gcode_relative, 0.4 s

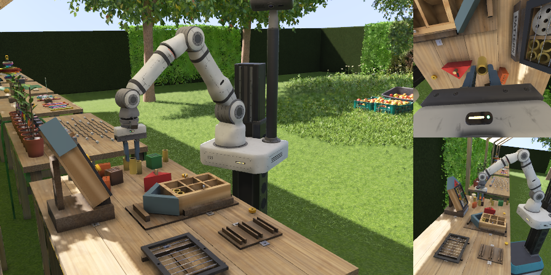R 588 -124 166, -1 0 -100, 87 -50 -1, 27. Base. Camera 1599 877 594, -81 -53 -25, -54 84 -2

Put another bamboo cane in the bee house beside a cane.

G91 G1 X-3.7 Y105.8 Z4.5 A0.0 B0.0 C1.9 S0.0
